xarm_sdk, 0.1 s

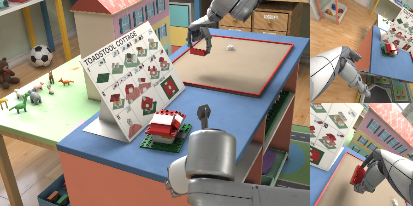R 479 -522 134, 0 -1 -100, 75 -66 1, 40, tips 12 10 134, 16 83 135, 7 48 68, -11 47 60. L 603 298 176, -53 -62 -57, -83 25 50, 104, tips 9 10 133, 25 -112 135, 6 -113 135, -11 -113 131. Base. Camera 719 974 716, -3 -88 -48, -100 7 -7
right.set_servo_cartesian([478.8, -521.9, 134.4, 179.5, 0.1, 48.4])
right.set_gripper_position(325)
right.move_thumb(11.9, 9.8, 134.2)
right.move_index(16.4, 82.9, 135.3)
right.move_middle(6.9, 48.4, 68.0)
right.move_ring(-10.7, 46.8, 60.4)
left.set_servo_cartesian([603.2, 298.5, 175.9, 138.7, -40.5, -76.9])
left.set_gripper_position(850)
left.move_thumb(8.8, 9.9, 133.1)
left.move_index(24.9, -112.4, 134.8)
left.move_middle(6.5, -112.6, 135.3)
left.move_ring(-11.4, -113.1, 131.3)
base.move(0.0, 0.0, 0.0)

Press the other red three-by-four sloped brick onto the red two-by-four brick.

right.set_servo_cartesian([503.9, -456.8, 133.3, 179.9, 0.1, 51.4])
right.set_gripper_position(198)
right.move_thumb(13.8, 42.6, 128.3)
right.move_index(19.8, 52.0, 127.3)
right.move_middle(6.8, 47.9, 68.4)
right.move_ring(-10.7, 46.1, 60.7)
left.set_servo_cartesian([603.2, 298.3, 176.0, 138.6, -40.6, -76.9])
